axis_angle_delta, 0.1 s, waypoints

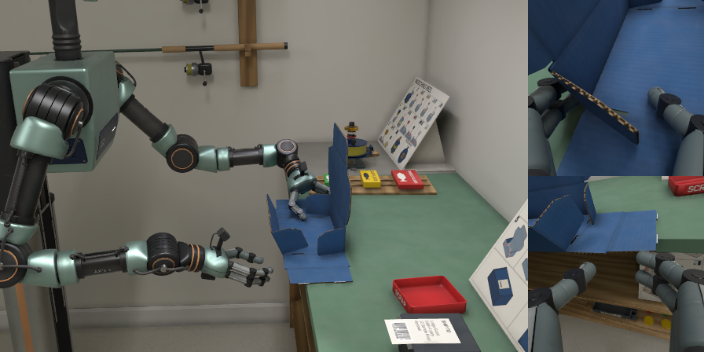R 491 -234 27, 91 27 -31, 25 -96 -12, 43, tips 0 -31 146, 12 29 147, -12 29 146. L 665 104 25, 31 -81 -50, -95 -24 -20, 74, tips 0 43 145, 12 -48 146, -12 -47 146. Base. Camera 457 -1492 664, 3 95 -31, 100 -4 -2

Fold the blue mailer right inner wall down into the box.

right position: 0.8 0.8 -5.0; rotation: 0.56 0.44 -0.70 7.2; thumb: 0.0 0.0 0.0; index: 0.0 0.0 0.0; middle: 0.0 0.0 0.0
left position: -0.1 0.4 -1.6; rotation: 0.98 -0.14 0.10 1.8; gripper: 7.1; thumb: 0.0 0.0 0.0; index: 0.0 0.3 0.0; middle: 0.0 0.3 0.0
base: 0.0 0.0 0.0
